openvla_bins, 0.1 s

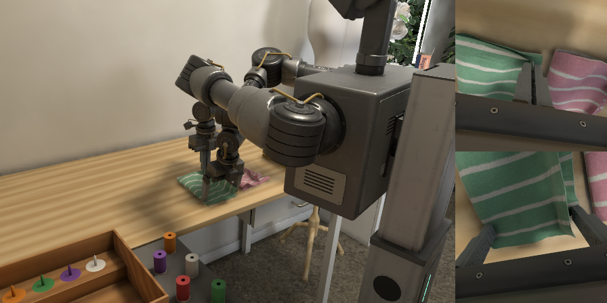R -23 131 1224, -17 82 55, 81 -20 55, 109. L -80 52 1352, -4 92 38, 79 -20 57, 3. Base. Camera 1392, 4 -92 -39

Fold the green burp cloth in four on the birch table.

128 128 128 128 128 128 253 128 128 128 128 128 128 3 128 128 128
